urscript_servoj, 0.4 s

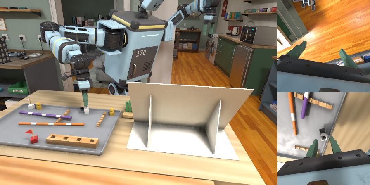R joints 93 125 -98 131 83 -70 -58, 161 -539 933, 0 0 -100, -90 43 0, 39. L joints 19 119 19 109 124 -97 26, 347 430 1230, 0 0 -100, 0 100 0, 110. Torso joints 472. Base. Camera 918 -953 1339, -62 68 -40, 73 68 1
servoj([1.6241, 2.1901, -1.7054, 2.2873, 1.4557, -1.2196, -1.0207]) # right
rq_move(164) # right
servoj([0.3301, 2.0770, 0.3232, 1.8997, 2.1657, -1.6972, 0.4473]) # left
rq_move(0) # left
set_torso([0.472])
set_base([0.000, 0.000, 0.0000])

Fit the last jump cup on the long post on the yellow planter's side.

servoj([1.6210, 2.1843, -1.7155, 2.2846, 1.4460, -1.2092, -1.0134]) # right
